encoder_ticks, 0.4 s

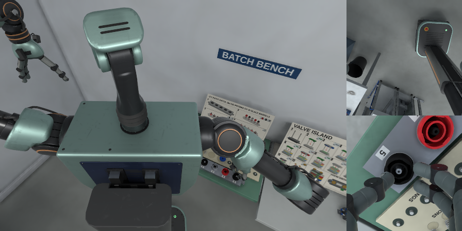R joints -41 55 101 51 -53 -7, 228 -467 866, 3 4 -100, 95 30 4, 21, tips 0 -20 146, 12 18 147, -12 18 146. L joints 18 131 117 -46 90 -70, 338 391 1446, 0 0 -100, 0 -100 0, 126, tips 0 75 145, 12 -74 147, -12 -74 147. Torso joints 903. Base. Camera -235 -92 1882, 66 0 -75, 0 -100 1
1578,2677,3198,2623,1440,1963,21,0,-20,146,12,18,147,-12,18,146,2253,3542,3377,1530,3067,1249,126,0,75,145,12,-74,147,-12,-74,147,903,0,0,2048

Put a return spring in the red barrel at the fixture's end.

1764,2464,3216,2448,1207,1936,21,0,-20,146,12,18,147,-12,18,146,2252,3541,3376,1529,3067,1249,126,0,75,145,12,-74,147,-12,-74,147,902,0,0,2048
